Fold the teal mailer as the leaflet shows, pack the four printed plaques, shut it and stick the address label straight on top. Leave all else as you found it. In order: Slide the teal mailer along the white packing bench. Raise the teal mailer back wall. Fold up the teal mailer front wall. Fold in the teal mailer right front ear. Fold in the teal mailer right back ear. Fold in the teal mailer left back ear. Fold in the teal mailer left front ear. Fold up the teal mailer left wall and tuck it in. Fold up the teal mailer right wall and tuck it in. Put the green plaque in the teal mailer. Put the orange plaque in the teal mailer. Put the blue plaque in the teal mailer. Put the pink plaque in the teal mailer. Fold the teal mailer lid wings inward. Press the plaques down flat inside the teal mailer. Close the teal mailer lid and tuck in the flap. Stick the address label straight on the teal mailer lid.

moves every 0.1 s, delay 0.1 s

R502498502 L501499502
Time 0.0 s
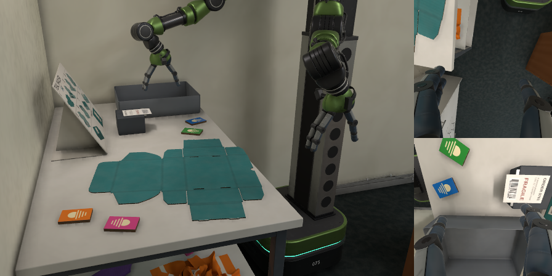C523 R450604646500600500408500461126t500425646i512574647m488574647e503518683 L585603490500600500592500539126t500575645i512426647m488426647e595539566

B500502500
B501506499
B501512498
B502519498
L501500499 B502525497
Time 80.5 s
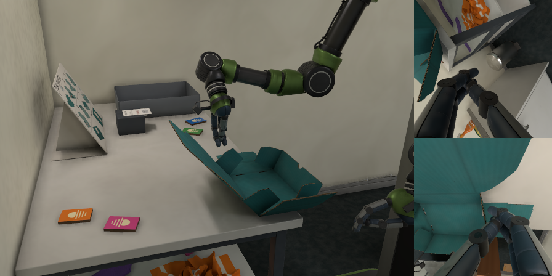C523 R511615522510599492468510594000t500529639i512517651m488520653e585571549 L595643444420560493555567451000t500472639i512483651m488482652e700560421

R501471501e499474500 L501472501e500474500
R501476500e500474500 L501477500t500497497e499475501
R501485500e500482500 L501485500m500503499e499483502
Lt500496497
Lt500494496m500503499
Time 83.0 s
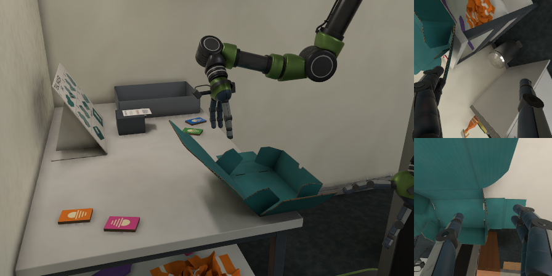C523 R511605522510599492468510594119t500433650i512568646m488569648e585562549 L595633444420560493555567451126t500577646i512425646m488425646e700551421

Rt500492496i500509498m500507497 Li500501501
Rt500498499i500502500 Lt500499499
R501500501t500505501i500488501m500492500 Lt500493499i500508500m500508500
R501502501t500511501i500484501m500487500 Lt500488500i500513500m500513500
R501505500501499499500i500485501m500487501 Lt500488500i500511500m500512500
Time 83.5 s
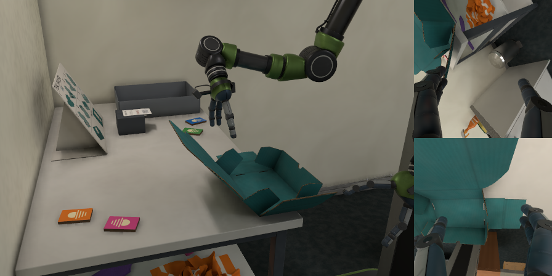C523 R511605522510599492468510594120t500430647i512566645m488568646e585562549 L595633444420560493555567451117t500568645i512434647m488434647e700551421

R501508500t500508499i500486500m500487500 Lt500488500i500511500m500512500
R501510500501498498500t500507499i500486500m500487500 L499501500t500498500i500501500m500502500
R502511500501498498500t500508499i500486500m500488500 L497504498499500502500t500488501i500509501m500510501
R502510500501498498500t500509500i500486501m500487501 L493509495497501506500t500495500i500504500m500505500
R501510500501498498500t500510499i500486501m500487500 L486518490494502512500m500504500
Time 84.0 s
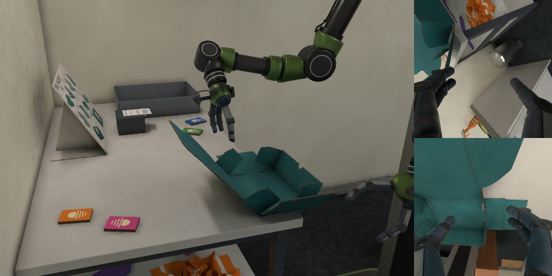C523 R511610522513599494466510593086t500444646i512545646m488549646e584561549 L594635443419558492553568450090t500553646i512445647m488447647e699552422

R501510501t500510499i500487500m500488500 L478523487492503514500t500499500
R501511501501498498500t500511499i500488500m500488500 L471522487493503513500t500487500i500509500m500510500
R501511501t500512500i500488500m500488500 L467515489495502509500t500501500i500501500m500499500
R501511500501498498500t500513500i500489500m500488500 L466508492497501505500
R502512500501498498500t500512500i500489500m500488500 L470503495
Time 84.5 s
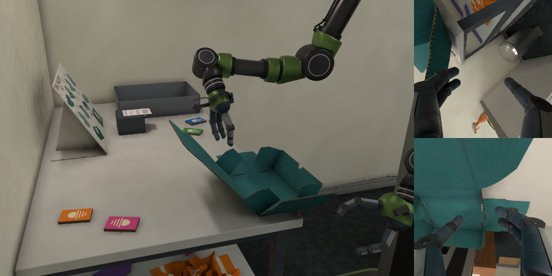C523 R511615522516599496463510593050t500461645i512526646m488530647e582561549 L582642438410544491540571442086t500552646i512448647m488449647e694557434

R503515500t500512500i500490500m500488500 L480500497
R504519500501499499500t500512500i500496500m500490500 L489499498
R505524500t500512500i500496500m500495500
R506526499t500506500i500499500m500499500
R506524499t500508497i500490497m500491497
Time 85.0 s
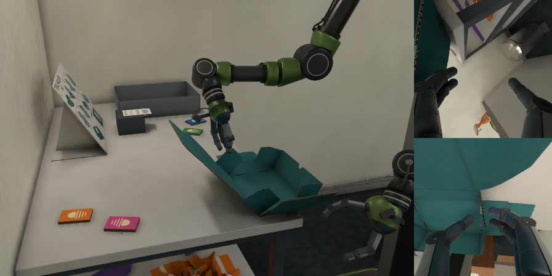C523 R513624522518598497462509592022t500478645i512517646m488518647e582560548 L576642437410543491540571442090t500554646i512447647m488447647e691559438

R505519500t500504500i500499500m500498500
R503511500t500508497i500495498m500494498
Rt500498501i500503501m500502501
Rt500501500i500499500m500499500
Rt500509497i500493498m500493498
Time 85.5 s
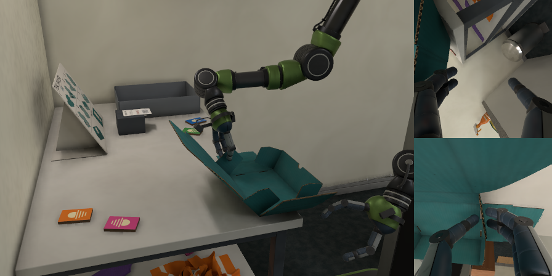C523 R514629521518598497462509592014t500483644i512514645m488514646e582560548 L576642437410543491540571442090t500554646i512447647m488447647e691559438

Rt500498501i500502501m500501501
Rt500497502i500502501m500501501
R501500501t500499503i500499502m500499502
Rt500502501i500497501
Rt500504500i500496500m500495500
